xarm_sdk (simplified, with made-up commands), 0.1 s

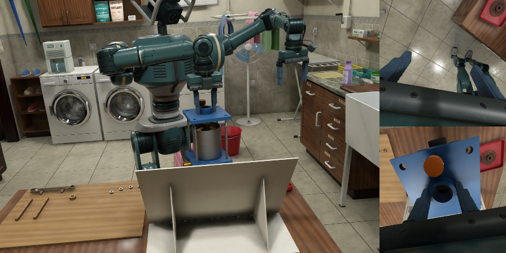R 476 -26 1140, 0 0 -100, 19 98 0, 46. L 396 406 1168, 0 0 -100, 0 -100 0, 110. Base. Camera 1474 -508 1463, -87 37 -33, 41 91 -6
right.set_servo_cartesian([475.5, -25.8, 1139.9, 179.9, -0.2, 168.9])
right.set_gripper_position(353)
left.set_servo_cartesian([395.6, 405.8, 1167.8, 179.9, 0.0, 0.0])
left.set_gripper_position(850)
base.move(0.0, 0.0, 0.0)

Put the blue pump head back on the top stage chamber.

right.set_servo_cartesian([475.6, -26.3, 1140.4, 179.9, -0.2, 169.0])
right.set_gripper_position(276)
left.set_servo_cartesian([395.0, 405.5, 1168.2, 179.9, 0.0, 0.0])
base.move(0.2, 0.1, 0.0)
